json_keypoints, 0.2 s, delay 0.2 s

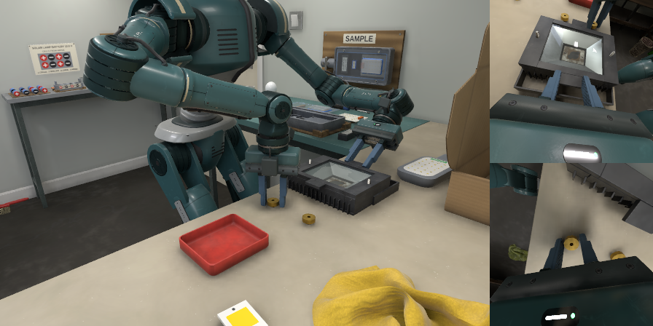R 367 -222 14, 1 -1 -100, 93 37 0, 31. L 475 2 51, -19 -80 -58, -97 23 0, 39. Base. Camera 727 -794 375, -56 74 -37, 80 59 -3
{"right": {"points": [366.2, -220.8, 133.8, 343.2, -231.6, 13.8, 390.6, -212.7, 13.9]}, "left": {"points": [497.4, 97.0, 120.6, 446.1, 8.4, 51.3, 503.9, -5.2, 51.4]}, "base": [0.0, 0.0, 0.000]}

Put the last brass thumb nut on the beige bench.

{"right": {"points": [366.4, -221.2, 140.3, 340.2, -233.3, 20.3, 394.0, -211.7, 20.4]}, "left": {"points": [497.2, 97.4, 123.6, 465.2, 3.9, 54.8, 484.7, -0.7, 54.8]}}
